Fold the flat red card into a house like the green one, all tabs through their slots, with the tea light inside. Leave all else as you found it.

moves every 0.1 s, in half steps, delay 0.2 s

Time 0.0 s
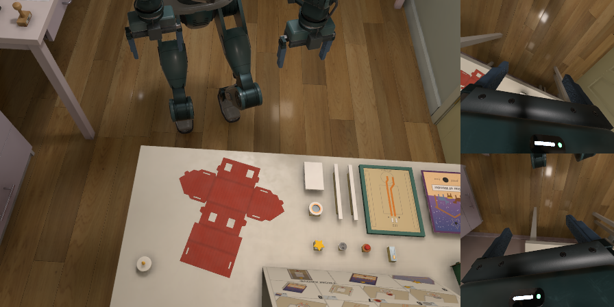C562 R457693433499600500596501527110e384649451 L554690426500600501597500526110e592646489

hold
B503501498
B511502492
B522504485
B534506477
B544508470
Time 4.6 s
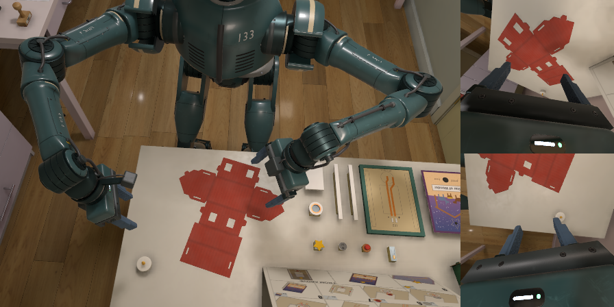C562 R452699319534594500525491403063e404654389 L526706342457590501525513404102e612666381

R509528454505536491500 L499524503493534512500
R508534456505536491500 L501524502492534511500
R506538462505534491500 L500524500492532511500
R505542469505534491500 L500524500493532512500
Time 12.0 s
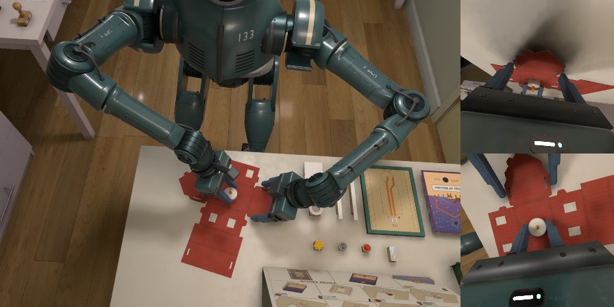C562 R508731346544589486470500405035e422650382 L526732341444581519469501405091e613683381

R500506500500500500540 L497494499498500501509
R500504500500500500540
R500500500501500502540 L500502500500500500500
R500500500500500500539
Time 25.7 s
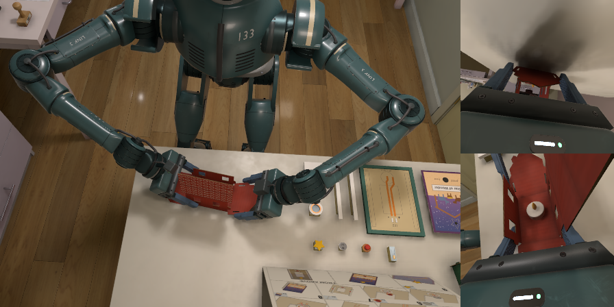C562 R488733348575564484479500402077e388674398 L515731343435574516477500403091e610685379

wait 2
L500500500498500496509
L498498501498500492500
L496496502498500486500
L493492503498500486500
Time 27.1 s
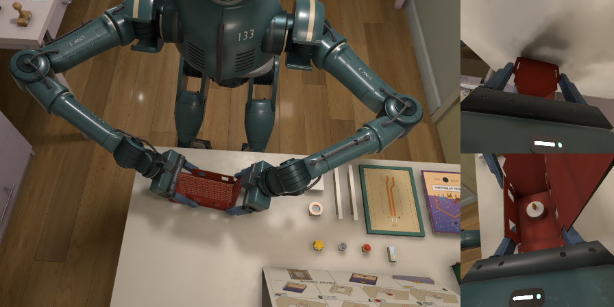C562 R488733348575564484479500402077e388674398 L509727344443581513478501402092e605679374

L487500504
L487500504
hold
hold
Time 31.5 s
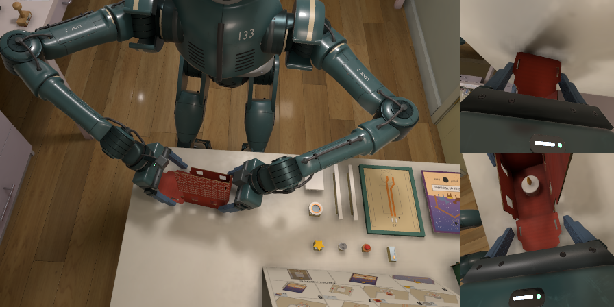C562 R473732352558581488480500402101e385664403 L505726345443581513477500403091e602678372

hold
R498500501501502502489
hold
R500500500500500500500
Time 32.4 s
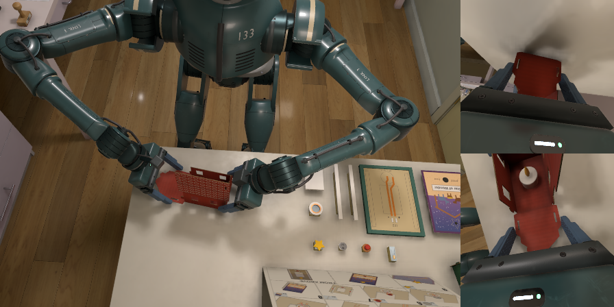C562 R470733352557581488479500402091e384665405 L505726345443581513477500403091e602678372

R506484499502500514500
R511478499502500504500
R514476498499498494500
R518476496497498490500
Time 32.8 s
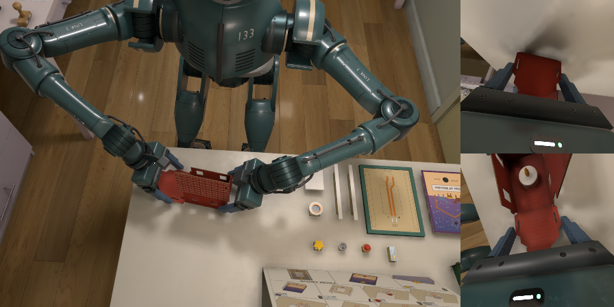C562 R471731352549587490479500402092e387660402 L505726345443581513477500403091e602678372

R524480495497500490500
R529484495497500490500
R529488495497500490500
R524494495
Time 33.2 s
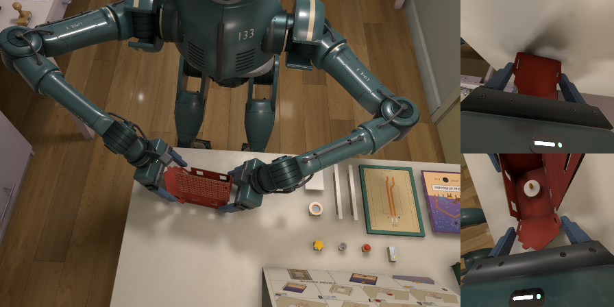C562 R475726351553584489479501402092e387659401 L505726345443581513477500403091e602678372

R521498497500498496500
R521500497
R519500498
R514500498500500500500
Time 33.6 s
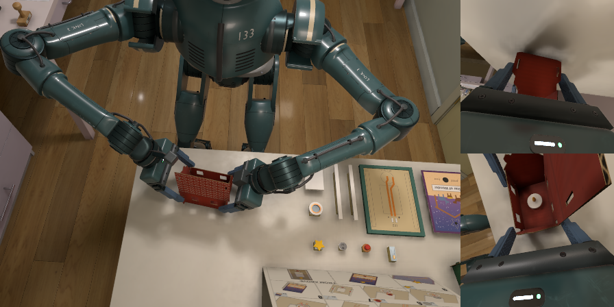C562 R480724350557581488479501402092e389660399 L505726345443581513478500403091e602678372

R514500498e512490492
hold
hold
hold
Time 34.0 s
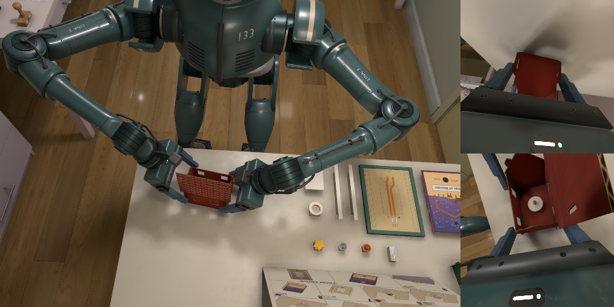C562 R482724350557581488479501402091e391659398 L506726345443581514477501403091e603678373

R508500498499500498509 L490500503501500502510
L490500503501500502509
hold
hold
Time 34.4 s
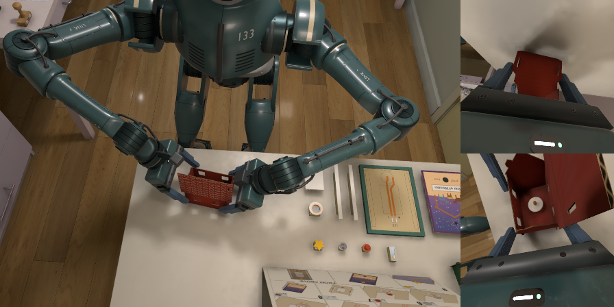C562 R483724350557581488479501402098e391658398 L505726345443581514477501403098e602678372

R500500500 L502500499
hold
hold
R496496502 L502502499
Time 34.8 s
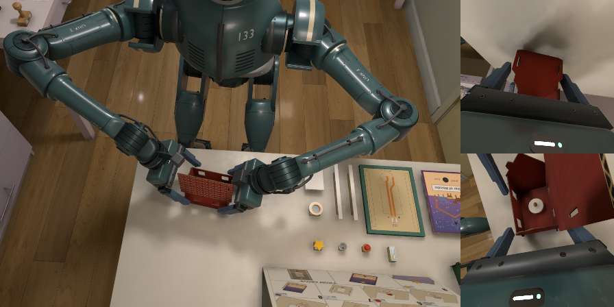C562 R483724350557581488479501402100e392658397 L505726345443581514477501403100e602679372

R490490503498500496500 L502508499500500504500
R473472504496500487500 L504520498503502516500
R459456507494500478460 L506530499506502526488
R459450502495498480460 L506526499504500522500
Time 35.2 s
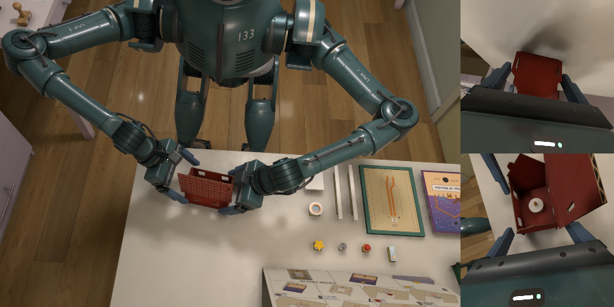C562 R482723350559580487479500402100e391658398 L505727345441579514477500403100e603679373

R468452493498498486460 L502516499
R481456483498500492460
R489460477501500497460 L500510500500500500500
R492462475500500500460
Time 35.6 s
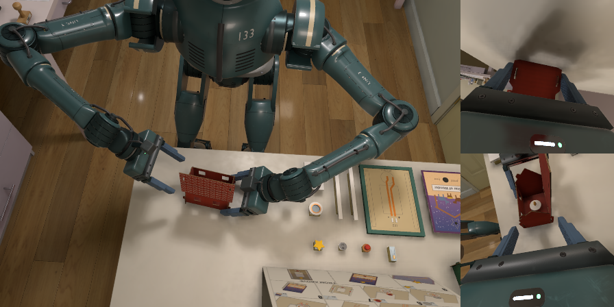C562 R474712349569571485479500402076e381663408 L506731345431571516477500403091e606686376

R493462472500500500460
R493464468500500500460
R497466466500500500460
R500468467500500500464
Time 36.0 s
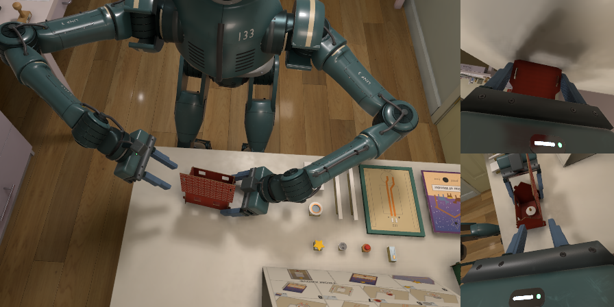C562 R472704344569571485479500402040e382662408 L506731345431570517477500403091e606687376

R507470468
R532474474e529478473
R557478481e539472466
R572484492
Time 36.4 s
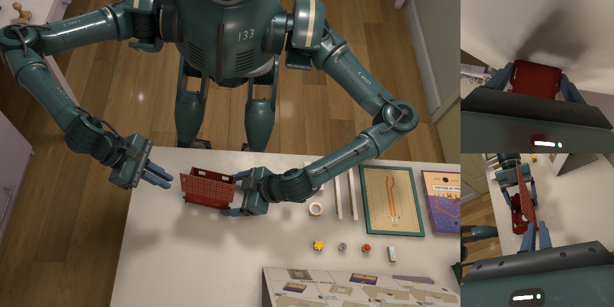C562 R473697337569571485479500402004e386660404 L506731345431570517477500403091e606687376

R572492503
R559502525
R541510547
R524520559
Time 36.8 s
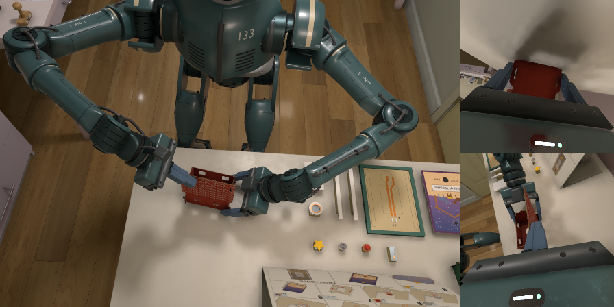C562 R488694336569571485479500402000e394655397 L506731345430570517477500403091e606687376

R516530561
R512542557
R511550550e494494510
R508556540
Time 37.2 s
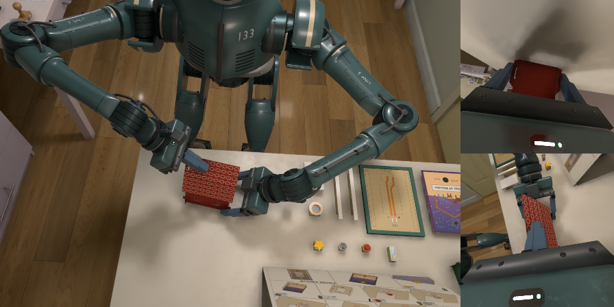C562 R493699349569571485479500402000e393653399 L506731345431570517477500403091e606687376

R507556528
R502546514
R502534504
R499524498
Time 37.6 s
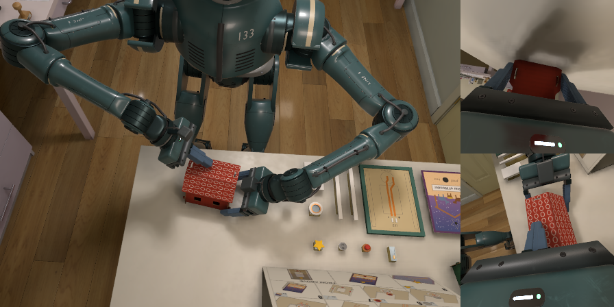C562 R494711357569570485479500402000e392653400 L506731345431570517477500403091e606687376

R498516496
R500510496
R500510496
hold
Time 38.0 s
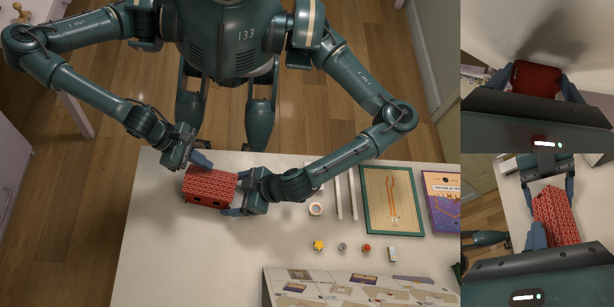C562 R494714357570570485479500402000e392655399 L506731345431570517477500403091e606686376

hold
hold
L499502498500500500500
hold
hold
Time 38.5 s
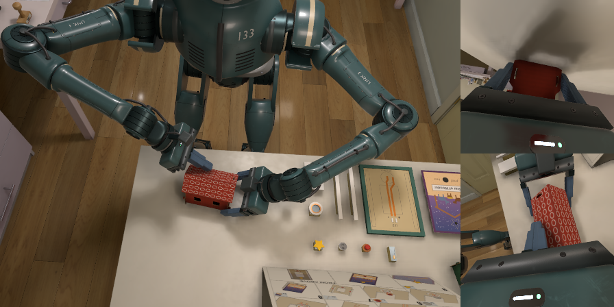C562 R494715357570570485479500402000e392655399 L506731345431571516477500403091e606686376

R502506499
L500500500500500500500
hold
hold
hold
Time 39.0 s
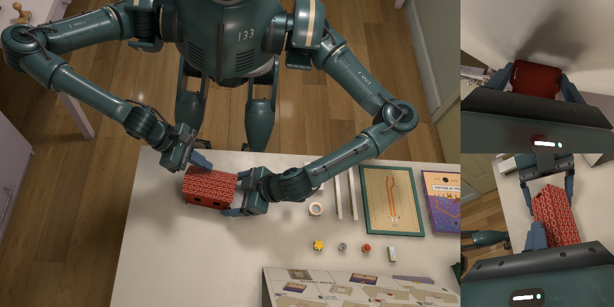C562 R494715356570570485479500402000e392655398 L506731345432572516477500403091e606686376

hold
R497494504 L500500500501500502519
R490480507
R478462509
R464452513500500500540
R440452514500500500540 L500504500
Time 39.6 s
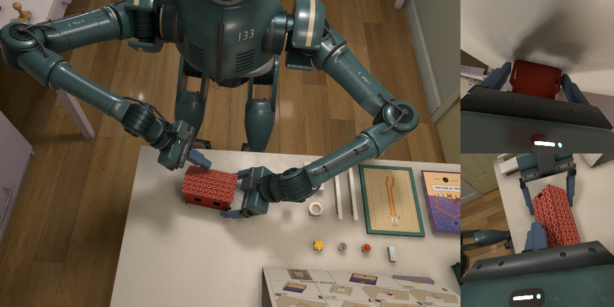C562 R493712357569571485479500402000e391655400 L506731345432571516477501403104e606686376

R422456513500500500540 L502504499499500503500
R415460512500500500540 L514484498
R425466510500498500540 L530458494
R450478506501498502540 L538438491
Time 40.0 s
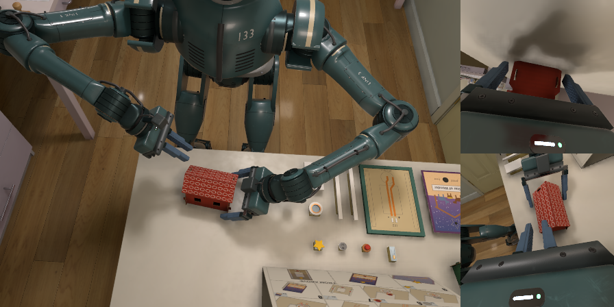C562 R479702360569570485479500402024e381656411 L506731345431571516477500403110e607686376

R477492502501500502540e493498517 L539428492
R496498500500500500534 L536422492
L529422495
R500500500 L521434497
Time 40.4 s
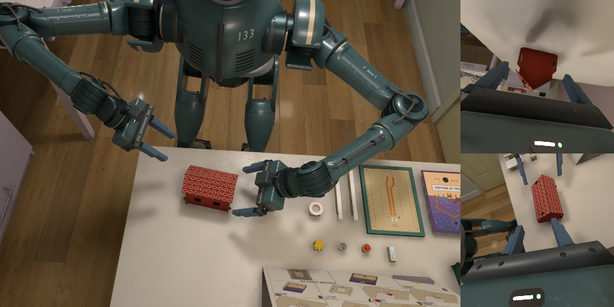C562 R470698361569571485479500402060e376659420 L514717343431571516477500403110e611682379

Re500502500 L513452498e503476501
L505474497
hold
L500502500
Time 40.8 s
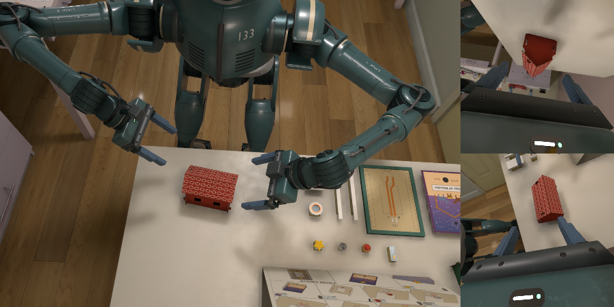C562 R470698361569571485480500402080e376659420 L518704342431571516477500403110e613677381

hold
hold
hold
hold
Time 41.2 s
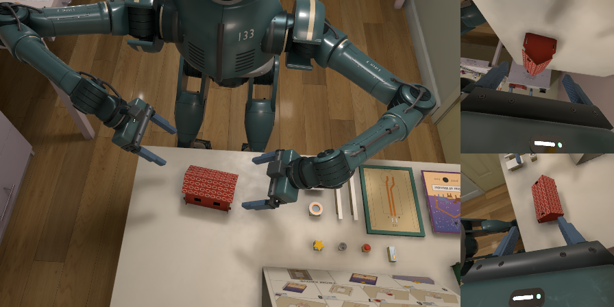C562 R470698361569571485480500402080e376659420 L518704342431571516477500403110e613676381

hold
hold
hold
hold
